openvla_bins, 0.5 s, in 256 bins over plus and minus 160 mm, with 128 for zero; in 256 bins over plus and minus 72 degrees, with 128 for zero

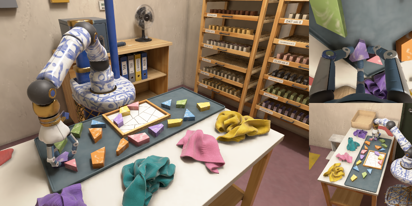R -326 190 695, 1 88 47, 85 25 -47, 38, tips 0 -27 147, 23 13 146, -23 13 146. Base. Camera 531, -1 -88 -48

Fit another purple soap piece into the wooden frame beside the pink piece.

128 128 128 128 127 128 38 128 132 126 124 126 125 132 126 126 128 128 128
